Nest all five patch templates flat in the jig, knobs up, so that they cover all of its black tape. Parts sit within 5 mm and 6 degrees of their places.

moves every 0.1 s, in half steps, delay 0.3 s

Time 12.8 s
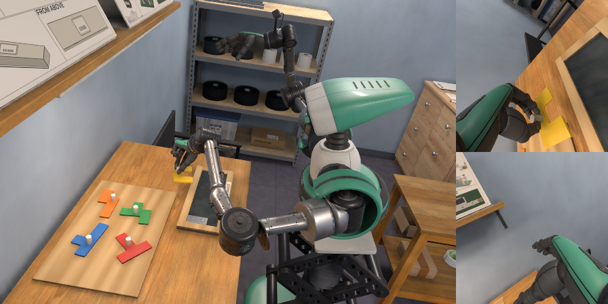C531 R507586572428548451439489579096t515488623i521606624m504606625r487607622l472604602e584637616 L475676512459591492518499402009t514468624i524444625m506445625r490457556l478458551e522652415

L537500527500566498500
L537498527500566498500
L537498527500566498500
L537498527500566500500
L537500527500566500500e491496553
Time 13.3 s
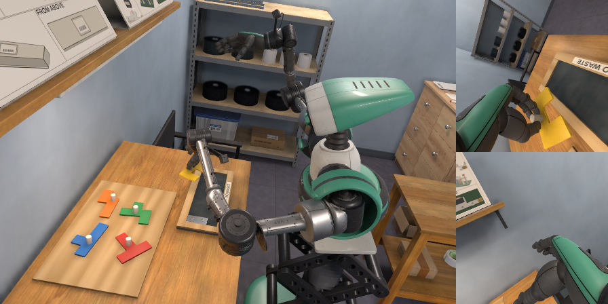C531 R507586572428548451439489579096t515488623i521606624m504606625r487607622l472604602e584637616 L485676520463592515460499408009t514468624i524444625m506445625r490457556l478458551e522656417

L535500527498566498500e492490561
L535498529498564498500e495486569
L535498529498564500500
L535498529500564500500
L533504527498562500500
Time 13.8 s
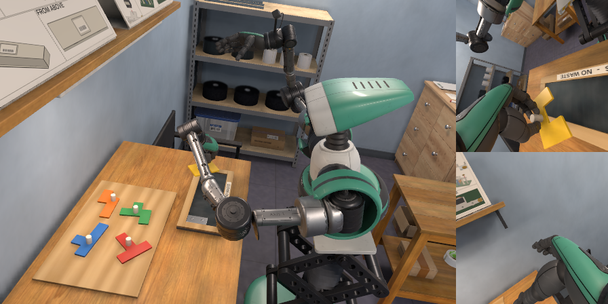C531 R507586572428549451439489579096t515488623i521606624m504606625r487607622l472604602e584637615 L495677527479592532416500446009t514468624i524444625m506445625r490457556l478458551e520656430

L531508525498556500500t502492498e507474570
L524518520498544500500t502494499i499504499m500503499e507472552
L517528514500532500500r500500501l501501501e505480536
L511534509500520500500e504488520
L507536505500512502500t501493498r500501502e503496508
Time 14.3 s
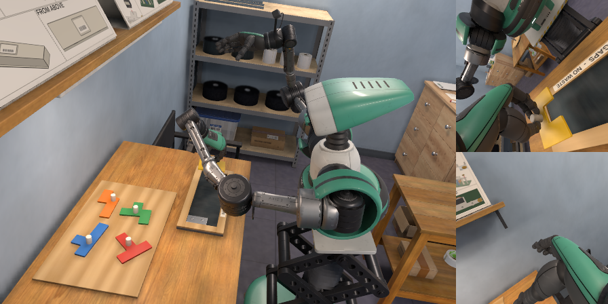C531 R507586572428548451439489579096t515488623i521606624m504606625r487607622l472604602e584637615 L504678534498593537400500496009t515468624i524444625m506445625r490457556l478458551e521652449

L502530502e500496500
L502522500e498496498
hold
L500502500
hold
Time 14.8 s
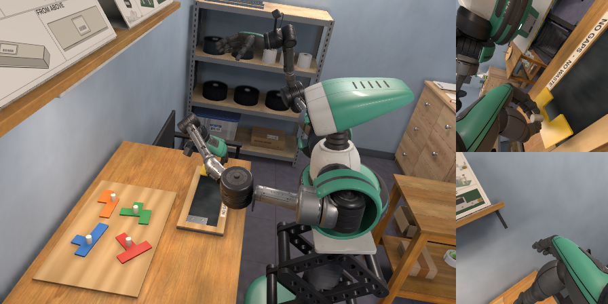C531 R507586572428548451439489579096t515488623i521606624m504606625r487607622l472604602e584637615 L506686536503593537401499510009t515469624i524444626m507445625r490458558l479459552e522649454

L500500500
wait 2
L502502502496496500500
L504508502494492503500e498492496
L504516502e497490494
L502520500498496502500t500493498m499502499l500500501e498494496
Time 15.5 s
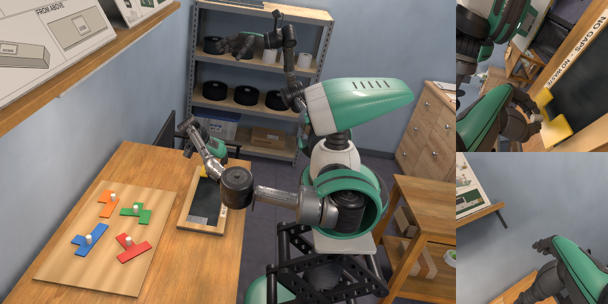C531 R507586572428548451439489579096t515488623i521606624m504606625r487607622l472604602e584637615 L506687536502593536400499509009t515469624i524444626m507445625r490458558l479459552e521648454

L500520502e500498500
L500516500e498498500
L500510500e498494500
L500506500e500492500
hold
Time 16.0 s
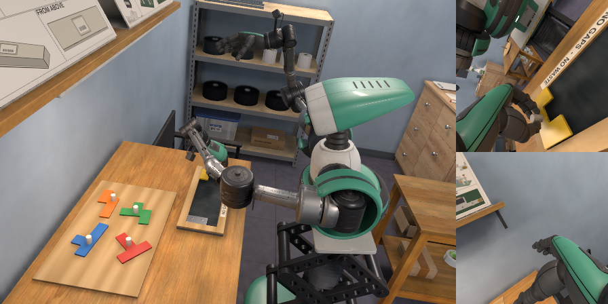C531 R507586572428548451439489579096t515488623i521606624m504606625r487607622l472604602e584637615 L507692537500594534400498506009t515468624i524444626m506445626r490458559l478459553e521647453

L502502502
hold
hold
hold
Lt500497499i500502499m500501499
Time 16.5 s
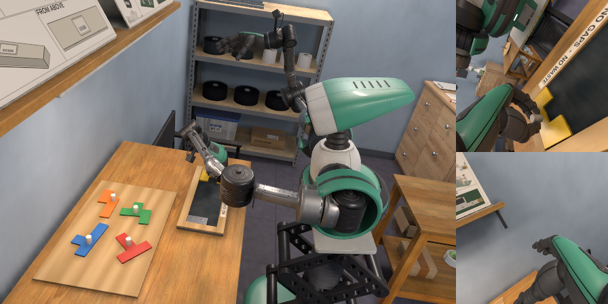C531 R507586572428548451439489579096t515488623i521606624m504606625r487607622l472604602e584637616 L507693537500594534400498506009t515469624i524444626m506445625r490458559l478459553e521646453

L500498500t500501500i500501500m500501500
L500496500i500499500m500499500
Lt500501500i500498500m500498500
L500496500t500502500i500497500m500497500
L500494500t500503500i500497500m500497500
L500488500t500508500i500489500m500489500r500500502l500500502
L500482500t500512500i500485500m500484500
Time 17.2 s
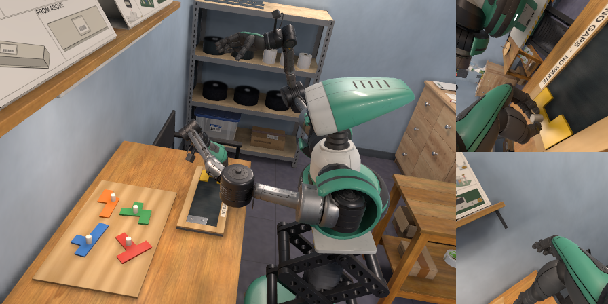C531 R507586572428548451439489579096t515488623i521606624m504606625r487607622l472604602e584637616 L507692537500594534400498506013t515471624i524442626m506443625r490458559l478459553e521646453

L500470498t500509500l501502503
L495462494500496500500t501503500r500500502l501502503
L483458488500488500500
L466460479500480500500m501499500r500500502l500500502
L447470467502468500500r500500502l500500502
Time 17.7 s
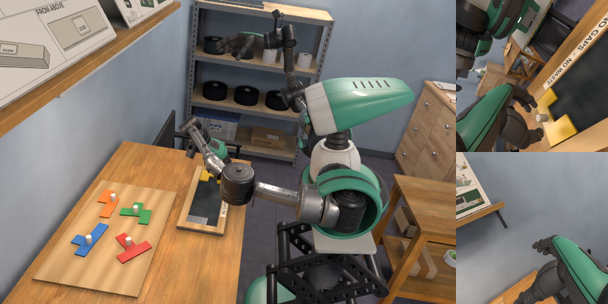C531 R507586572428548451439489579096t515488623i521606624m504606625r487607622l472604602e584637616 L506688537500594534400498506040t514482624i524427626m506427625r490458561l478460556e521644454

L432482456504458500500r500500502e490490439
L414492446504448500500r500500502e491494431
L402498439504440500500r500501501e493498430
L395500436504436502500r500501501e497502430
L395500436504436502500r500501501e502502436
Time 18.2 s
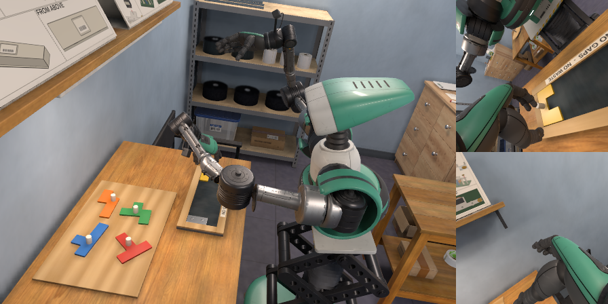C531 R507586572428548451439489579096t515488623i521606624m504606625r487607622l472604602e584637616 L494680529490593535402498479040t515481624i524426626m507426625r490458564l478461559e519641445

L398500438504436504500e503500443
L396500438504436504500e505498451
L396500438504436504500e504496461
L394500438502436504500e505494473
L394502438503436506500e502492482
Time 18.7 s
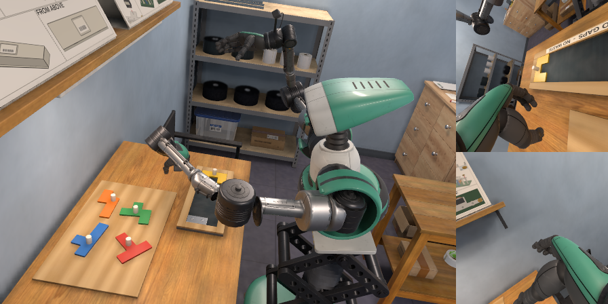C531 R507586572428548451439489579096t515488623i521606624m504606625r487607622l472604602e584637615 L466680512471592527429499430040t515481624i524426626m507426625r490460565l478461559e519641429

L396502442503438506500
L402506445501440506500
L411512450501446506500
L428518461501456506500
L445522471498468504500
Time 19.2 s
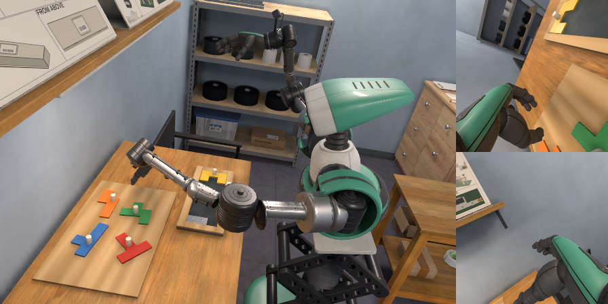C531 R507586572428548451439489579096t515488623i521606624m504606625r487607622l472604602e584637615 L439681496458590510478500402040t515481624i524426626m507426625r490460566l478461559e520640423

L466518483498480502500
L481514492500488502500
hold
hold
hold
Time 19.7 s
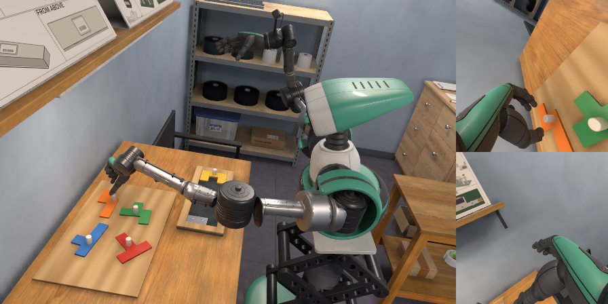C531 R507586572428549451439489579096t515488623i521606624m504606625r487607622l472604602e584637615 L424685487455589496509500400040t515481624i524426626m507426625r490460566l478461559e519641427

hold
L502508500t500495500i500507500m500505500
L504516500
L504528500t500495500i500507500m500505500
L502532500t500496500i500507500m500506500
L500530500t500496500i500507500m500505500
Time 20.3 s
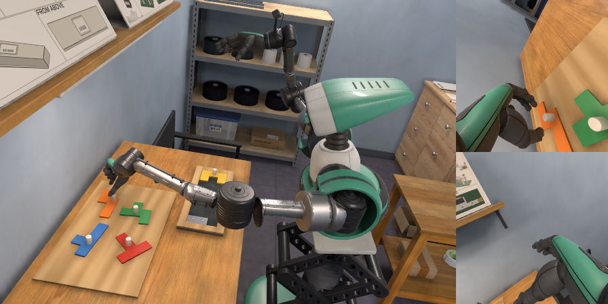C531 R507586572428548451439489579096t515488623i521606624m504606625r487607622l472604602e584637615 L423686487454589496510500401038t515480624i524427626m507427625r490460566l478461559e519642427

L500522500t500496500i500507499m500506500
Lt499495500i500508499m500506500
L500502500t499495500i500507500m500506500
Lt500495500m500506500
Lt500499500i499500500m500506500
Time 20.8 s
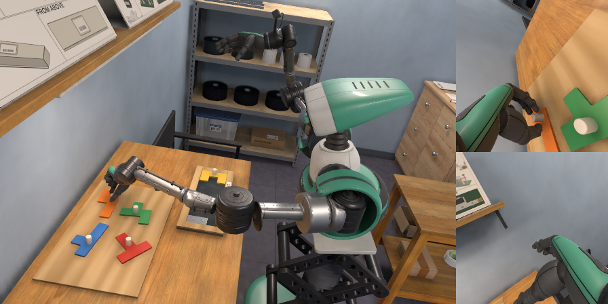C531 R507586572428549451439489579096t515488623i521606624m504606625r487607622l472604602e584637615 L423694486454589496510500401019t516472625i524440626m507436626r490460566l478461559e519646427

Lm500506500
Lt500500499m500506499
Lt501493499i500505499m499502499
Lt501489497i500506498m499501498r500500498l500499498
Lt501491499i500504499m500500499r500500497l501500497
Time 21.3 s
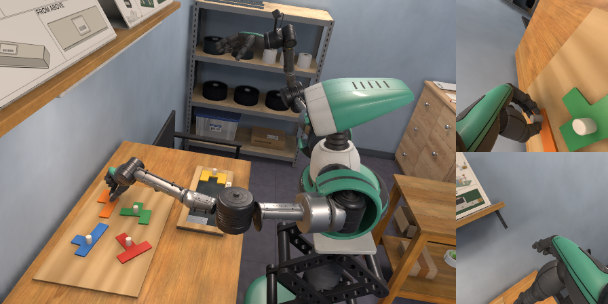C531 R507586572428548451439489579096t515488623i521606624m504606625r487607622l472604602e584637615 L423694486454589496510500400011t514471625i524443626m507445626r490460566l478461559e519646427

Lt501493498i499504499m500502499l501500497
Lt501493499m500503499r500500497l501500498
Lt501492498i498505498r500500497l500499498
L502498500m500503498
L502490500r500499498l500499498e500486498
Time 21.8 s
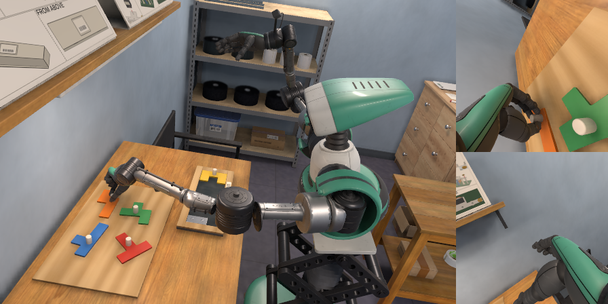C531 R507586572428548451439489579096t515488623i521606624m504606625r487607622l472604602e584637615 L423694486454589496510500401009t515469625i524444626m506444626r490460562l479461556e519646427

L500478500
L502462502t501491498r500499498l500499498
L508454503
L523448508i499506499r499499498
L544452514498500498500i499506498
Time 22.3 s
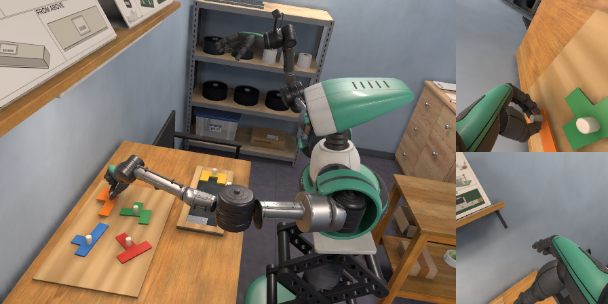C531 R507586572428548451439489579096t515488623i521606624m504606625r487607622l472604602e584637615 L423691486454589496510500401009t515469625i524444626m507444625r490459559l479459554e519643427

L569462524
L590474534500502496500t501490497m499504498l500500499e519460444
L611486542t502490497i499506498r500499499e521458446
L625494546502502496500e521460452
L633500549501500494500r500499499e521460464
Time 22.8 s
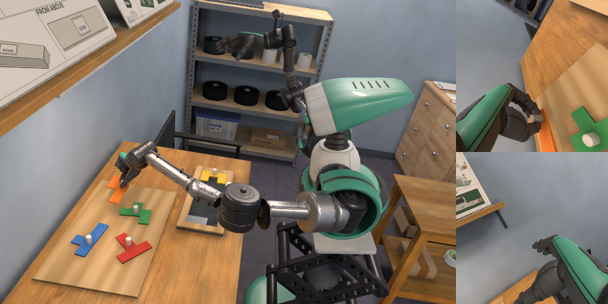C531 R507586572428548451439489579096t515488623i521606624m504606625r487607622l472604602e584637615 L434680490455589495510499401009t514468625i524445626m507444625r490458557l478459552e521636419

L635502549i498507498e518458478
L634498551499502494500e515458491
L636498551e512464499
L636498551499502494500e509464509
L633500549e506464520
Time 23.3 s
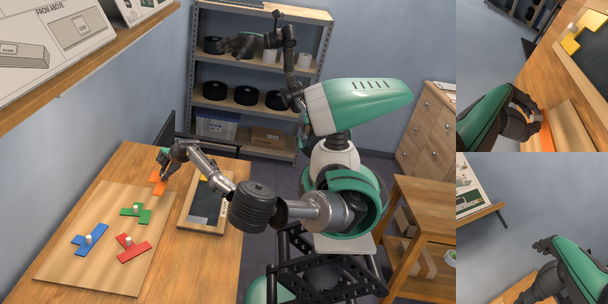C531 R507586572428548451439489579096t515488623i521606624m504606625r487607622l472604602e584637615 L466679503457590496509500400008t515468625i524444626m506444625r490457556l478459552e526625408

L625504546501500494500e502470524
L612506541
L592520533500500496500
L569530526500502496500
L542536516
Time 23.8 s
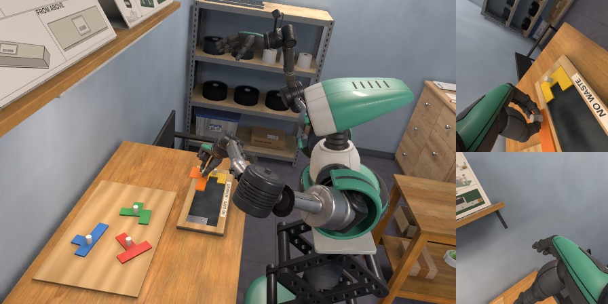C531 R507586572428548451439489579096t515488623i521606624m504606625r487607622l472604602e584637615 L500679515461592497508500400009t515468625i524445626m506444625r490457556l478459551e528616410

L521534508
L510530503
L504522500
Li498508497m500503499r500500499l500499499
L500502500
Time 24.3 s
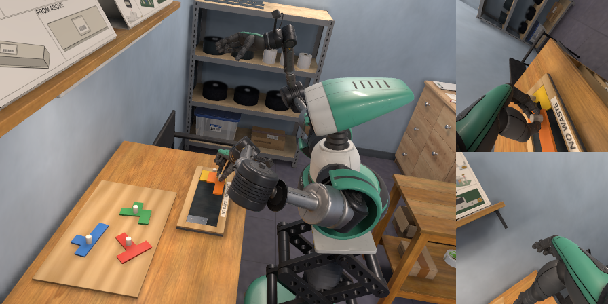C531 R507586572428549451439489579096t515488623i521606624m504606625r487607622l472604602e584637615 L513687520462593497507500400009t515468625i524445626m506444625r490457556l478459551e526617417

hold
hold
L500500498504500500500
L500502496508500501500e503502488
L500504496e501506490
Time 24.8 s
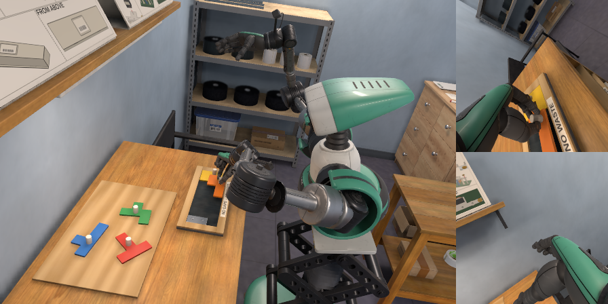C531 R507586572428548451439489579096t515488623i521606624m504606625r487607622l472604602e584637615 L513689520462593497507500400009t514468625i524445626m506444625r490457556l478458551e525619417

L500504498504500502500e499506494
L502508500
L500508500
L500510500
L500508500500498500500
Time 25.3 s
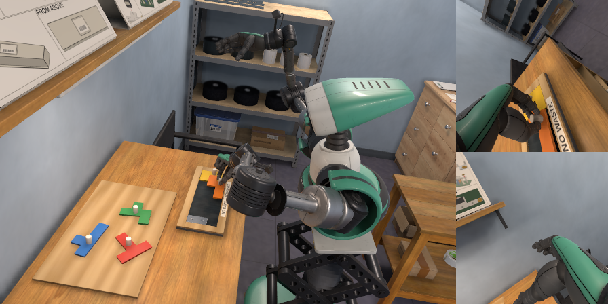C531 R507586572428549451439489579096t515488623i521606624m504606625r487607622l472604602e584637615 L513690520462592501507504400009t514468625i524445626m506444625r490457556l478458551e525620415

L500504502
L500502502
hold
hold
hold
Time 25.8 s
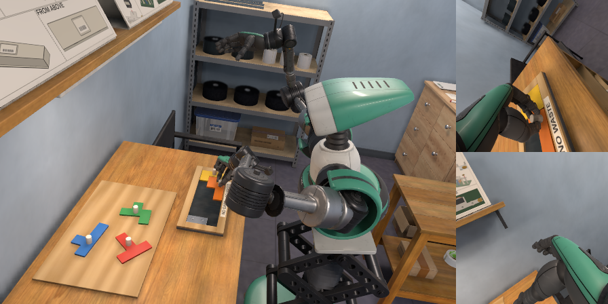C531 R507586572428548451439489579096t515488623i521606624m504606625r487607622l472604602e584637615 L513692520462592501508504400009t514468625i524445626m506444625r490457556l478458551e525621416

Lt501495499i499504499m500501500
L502498500t500501500i500501500m500501500
L502496500i500499500m500499500
Lt500501500i500498500m500498500
L500496500t500501500i500497500m500497500
L500494500t500503500i500497500m500497500
L500488500t500507499i500489499m500491499r500501504l501502503
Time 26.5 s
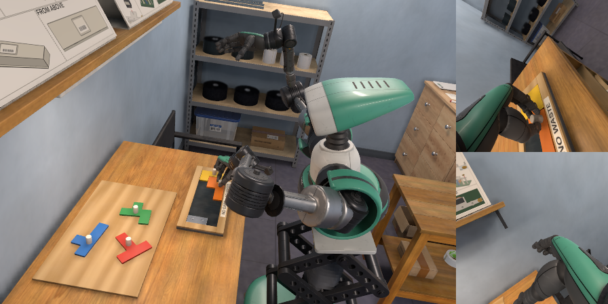C531 R507586572428548451439489579096t515488623i521606624m504606625r487607622l472604602e584637615 L513692520462592501508504400011t514470625i524444626m506444626r490457556l478458551e525621416

L500482498t501512499i500485499m500486499l500501503
L498472496500498500500t501510500i500486499m500486500r500502507l500501503
L493462495t501505500l501502506
L483458486500492500500t500500501i500497500m500497500r500499503
L467462471498486500500t500499500r500500502
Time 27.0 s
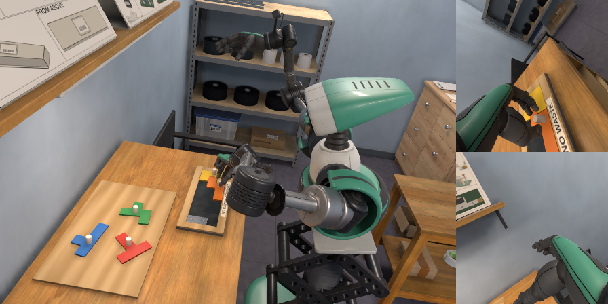C531 R507586572428548451439489579096t515488623i521606624m504606625r487607622l472604602e584637615 L513689520462592501508504400033t515479624i524431625m506431625r490458559l478459553e525619415

L447472453498480500500t500499500r500500502l500500502e519486466
L428484439498474502500e520492458
L410492424498466502500e520500454
L399498415498462502500r500501501e518506458
L395498412496460502500
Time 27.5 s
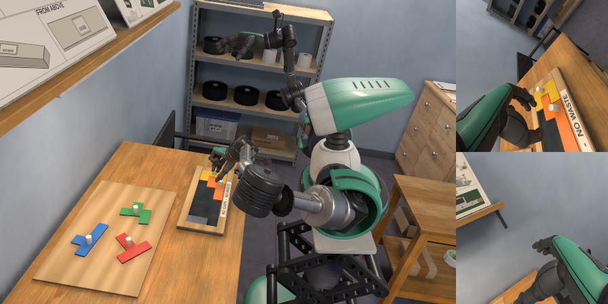C531 R507586572428548451439489579096t515488623i521606624m504606625r487607622l472604602e584637615 L504680513461592496519504402040t515481624i524425625m506426625r490459565l479461559e530616408

L393500410496460502500
L391500410496458502500
L391500408496458502500e505506487
L393500410496460502500e502502496
L393498410496460502500
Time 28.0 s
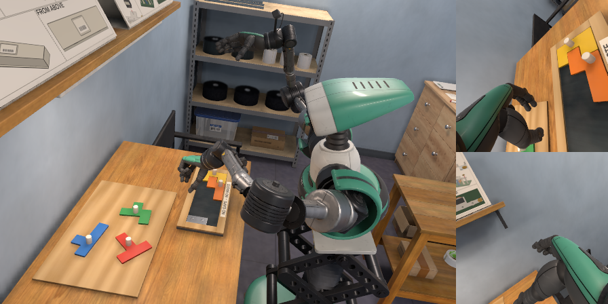C531 R507586572428548451439489579096t515488623i521606624m504606625r487607622l472604602e584637615 L478680490464592481551503414040t515481624i524425625m506426625r490460566l478461560e533618399

L391502410496460502500
L391500410496458502500
L391500410496458502500e479510530
L391500412496460502500e476510539
L398506417496464502500e470518547
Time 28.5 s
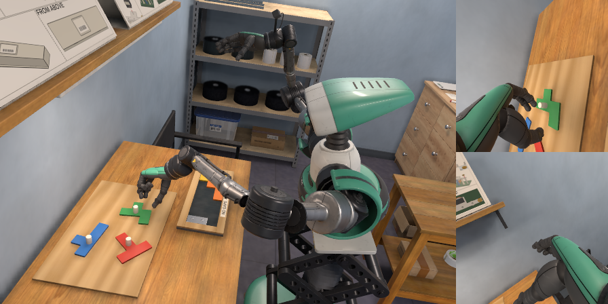C531 R507586572428548451439489579096t515488623i521606624m504606625r487607622l472604602e584637615 L453680468472591468576501435040t515481624i524425625m506426625r490460566l478461560e533620399

L409514426496466500500e469526553
L426518441496472502500
L443520455496480502500
L465520473498488502500
L481514488500494502500
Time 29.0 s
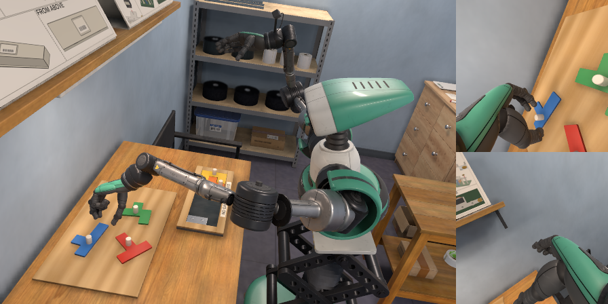C531 R507586572428549451439489579096t515488623i521606624m504606625r487607622l472604602e584637615 L425682443486590458595499468040t515481624i524425625m506426625r490460566l478461560e525626411

L492508499
hold
L500500502
hold
Lt500497500i500503500m500502500
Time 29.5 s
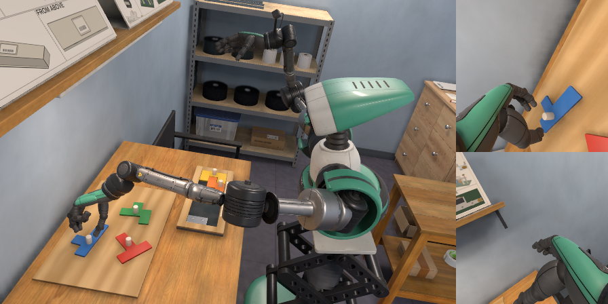C531 R507586572428549451439489579096t515488623i521606624m504606625r487607622l472604602e584637615 L419685438489589456597500476040t515481624i524425625m506426625r490460566l478461560e523630415

L500506502t500495500i500505500m500504500
L498514502t500495500i500505500m500504500
L498526502t500495500i500505500m500504500
L500530500t500496500i500505500m500504500
L500528500t500496500i500505500m500504500
L500520500t500496500i500505500m500504500
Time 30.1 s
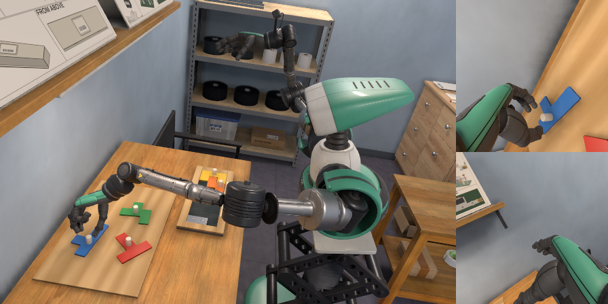C531 R507586572428548451439489579096t515488623i521606624m504606625r487607622l472604602e584637615 L419688438489589456597500476031t515476624i524430625m506430625r490460566l478461560e522631416

Lt500495500i500505500m500504500
L502502502t500495500i500505500m500504500
Lt500495500i500505500m500504500
Lt500495500i500505500m500504500
L500498498t500497500m500504500
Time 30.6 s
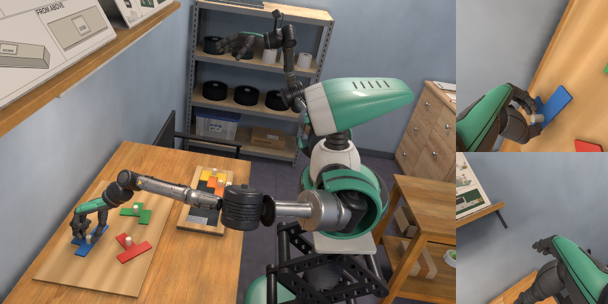C531 R507586572428549451439489579096t515488623i521606624m504606625r487607622l472604602e584637615 L418693438489589456597500476019t515471625i524437625m506435625r490460566l478461560e522633416

Lt500500499i500500499m500504500
Lm500504500
Lm500505500
Lt500499500m501500500
Lt500493499i499502500m500501499r500500499l501500499
